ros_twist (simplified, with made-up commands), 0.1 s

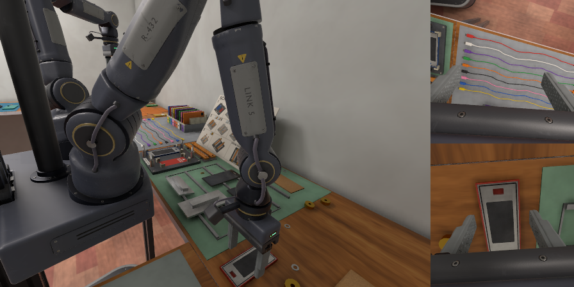R 224 -446 32, 0 1 -100, 15 99 1, 72. L 320 481 365, 0 0 -100, 0 100 0, 110. Base. Camera -60 -624 408, 66 66 -35, 72 -69 4

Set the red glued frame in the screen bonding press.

right_twist: {linear: {x: 0.038, y: -0.014, z: -0.052}, angular: {x: 0.00, y: 0.00, z: 0.00}}
right_gripper: {position: 0.072}
left_twist: {linear: {x: 0.000, y: 0.000, z: 0.000}, angular: {x: 0.00, y: 0.00, z: 0.00}}
left_gripper: {position: 0.110}
cmd_vel: {linear: {x: 0.000, y: 0.000}, angular: {z: 0.00}}
